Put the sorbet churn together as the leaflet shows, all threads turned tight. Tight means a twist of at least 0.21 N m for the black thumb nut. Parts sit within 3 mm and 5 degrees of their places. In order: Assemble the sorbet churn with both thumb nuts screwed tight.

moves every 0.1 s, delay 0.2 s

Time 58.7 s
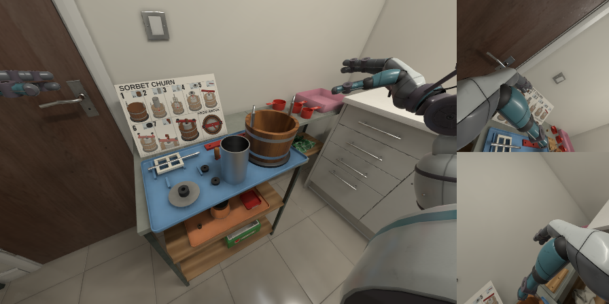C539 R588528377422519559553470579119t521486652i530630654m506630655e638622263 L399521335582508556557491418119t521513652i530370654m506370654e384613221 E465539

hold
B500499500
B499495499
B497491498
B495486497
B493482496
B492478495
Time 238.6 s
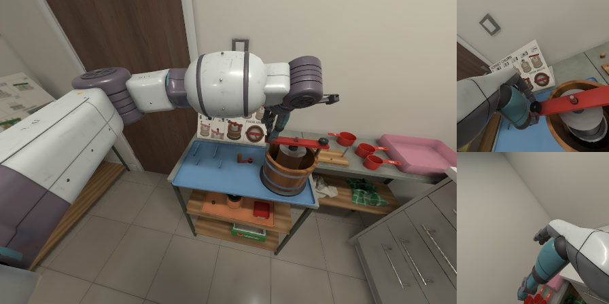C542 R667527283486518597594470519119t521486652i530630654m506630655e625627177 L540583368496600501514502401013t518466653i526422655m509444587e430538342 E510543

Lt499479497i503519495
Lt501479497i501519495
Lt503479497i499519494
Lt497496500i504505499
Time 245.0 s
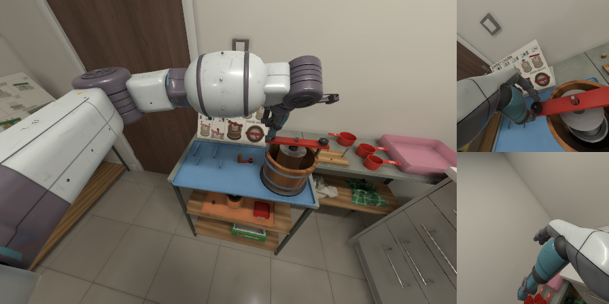C542 R668527283486518597594470519119t521486652i530630654m506630655e625627176 L540583368496600501515502401005t510460654i539426655m509444587e430537342 E510543

Lt492500499i504500499
Lt494502499i501498499
Lt503507500i495493500
Lt512510500i487491500
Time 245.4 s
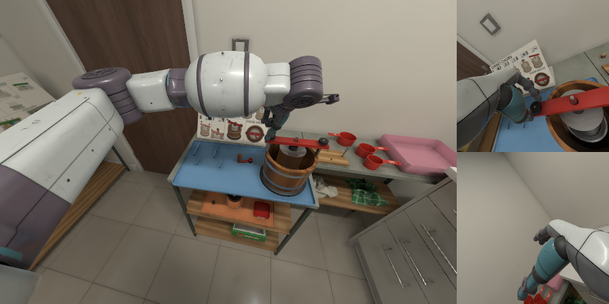C542 R667527283486518597594470519119t521486652i530630654m506630655e625627177 L540583368496600501514502401003t503459653i543427655m509444587e430538342 E510543

Lt517509500i484492500
Lt498499500i501501500
Lt501499501i499499501m500501503
Lt506501500i495497500m500501505
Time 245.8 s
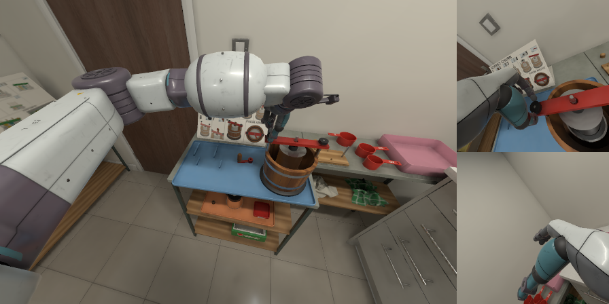C542 R668527283486518597594470519119t521486652i530630654m506630655e625627177 L540583368496600501514501401018t517469653i529417655m509444587e430538342 E510543

Lm500501505
Lt507502499
Li496499500
L501501500499500498500t501500500i497500500
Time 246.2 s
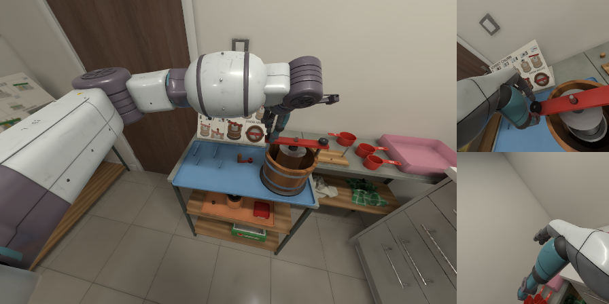C542 R667527283486518597594470519119t521486652i530630654m506630655e625627177 L540583368496600501514501401019t520469653i526415655m509445592e430538342 E510543

L501501499499500496500
hold
hold
L501500500
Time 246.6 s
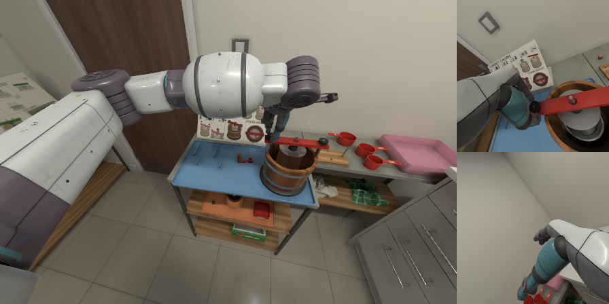C542 R667527283486518597594470519119t521486652i530630654m506630655e625627177 L540583368500600500514500401019t522470653i522414655m509445592e429539342 E510543

hold
hold
hold
Lt500497500i501503500
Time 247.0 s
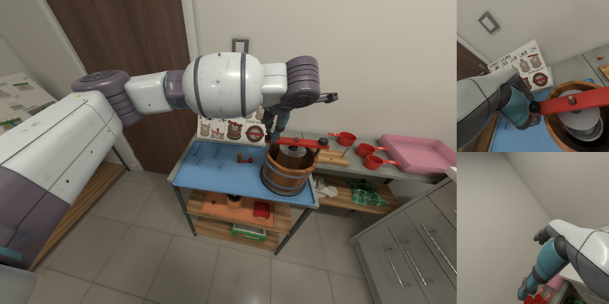C542 R667527283486518597594470519119t521486652i530630654m506630655e625627177 L540583368500600500514500401019t522469653i522414655m509445592e428539342 E510543

Lt500495500i501505500
hold
Lt499501500i500505500
Lt500496499i500504499
Lt501485496i502513496m500500497
Lt502476493i503521493m500501496
L500500500t503473492i504523492
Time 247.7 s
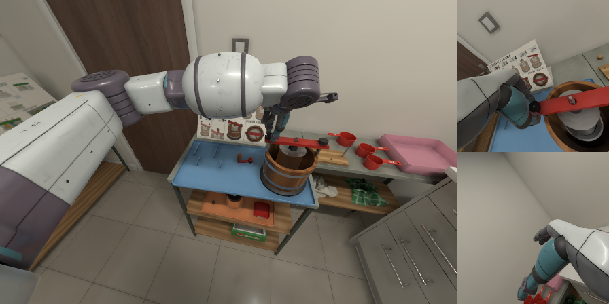C542 R667527283486518597594470519119t521486652i530630654m506630655e625627177 L540583368500600500514500401016t521468653i523419655m509445592e429539342 E510543

Li504523492m500500496
Lm500500496
Lm500500496
Lm500500496
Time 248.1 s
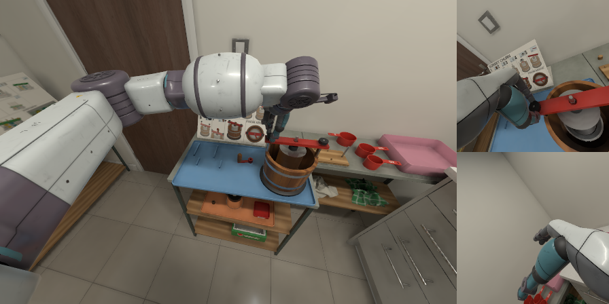C542 R668527283486518597594470519119t521486652i530630654m506630655e625627177 L540583368500600500514500401012t521466653i523420654m509446588e429539342 E510543

hold
L501500500500502500500m500500496
L501500500500505500500
L500500501500507500500m500499497
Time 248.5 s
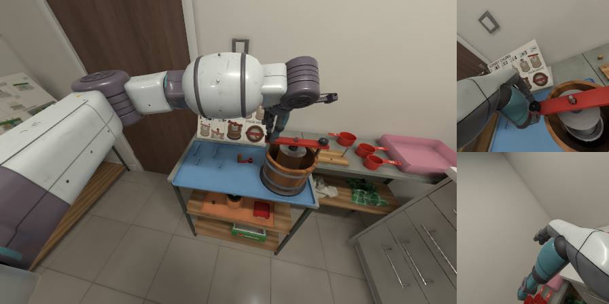C542 R667527283486518597594470519119t521486652i530630654m506630655e625627177 L540583368500600500514500401012t521466653i523420654m509446583e429539342 E510543

L500500501500508500500
L501500500500508500500
L501500500500508500500
L501500501499509499500
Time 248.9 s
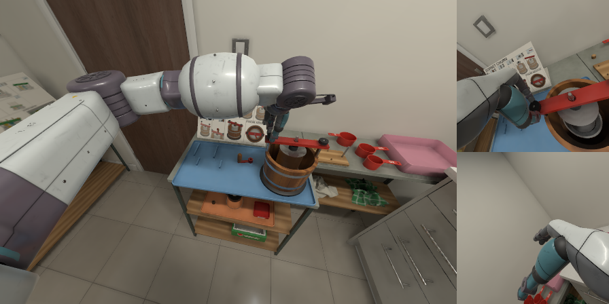C542 R667527283486518597594470519119t521486652i530630654m506630655e625627177 L540583368499600500505500400013t523466653i523420654m509445579e426539342 E510543

L501500500499509499500
L501500500500508500500
L501500500500505500500t499475492i504524492e494497499
L501500500500503500500
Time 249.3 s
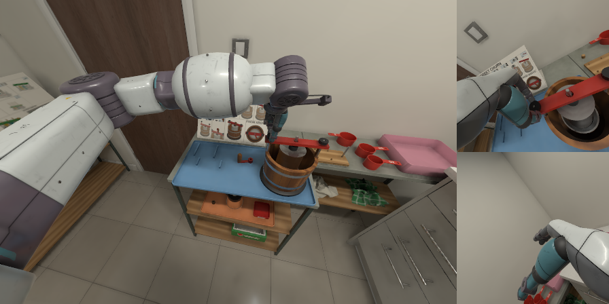C542 R668527283486518597594470519119t521486652i530630654m506630655e625627177 L540583368500600499493499400013t525465653i523420654m509445579e423540341 E510543

L501500500500503500500
L501500500500504499500
L500500500500503499500t497475492
L500500500500504500500
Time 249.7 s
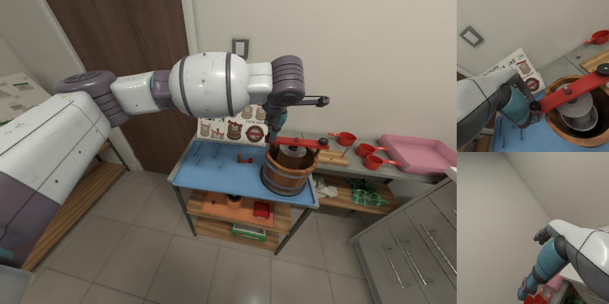C542 R668527283486518597594470519119t521486652i530630654m506630655e625627177 L540583368499600500487500401013t525465653i523420654m509445579e421539341 E510543

L500500500500506500500
L500500500500507500500
L500500501500506500500
L500500501499504500500
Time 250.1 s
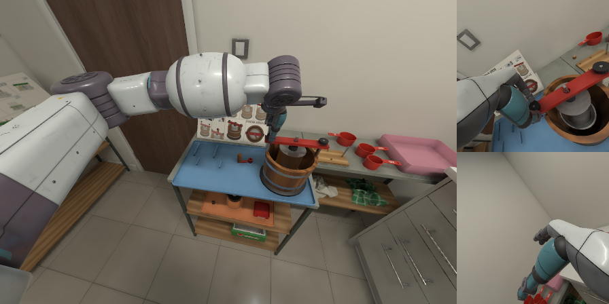C542 R667527283486518597594470519119t521486652i530630654m506630655e625627177 L540583368500600500481500402012t525465653i523420654m509445579e419539340 E510543

L500500500499503500500t495476492
L500500500500503500500
L500500500500504500500
L500500500500504499500
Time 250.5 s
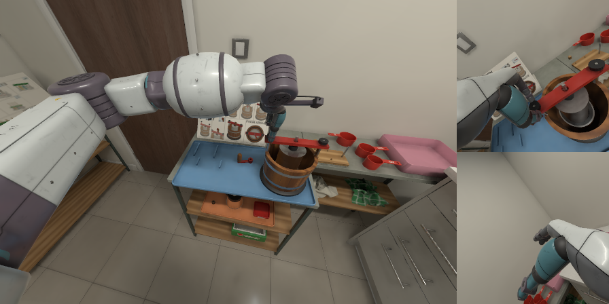C542 R668527283486518597594470519119t521486652i530630654m506630655e625627177 L540583368500600500475499403012t526465653i523420654m509445579e418540340 E510543

L500500500500503499500
L500500500500503500500
L500500501500504500500t493476492i504525491
L500500501500504500500
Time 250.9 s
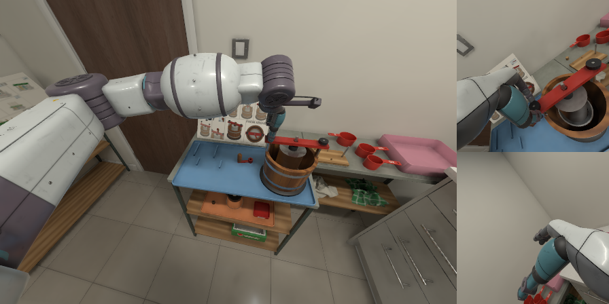C542 R667527283486518597594470519119t521486652i530630654m506630655e625627177 L541583368500600500471500404012t526465653i523420654m509445579e416540340 E510543

L500500500500504500500
L500500500500505500500
L500500501500506500500
L500500501500507500500
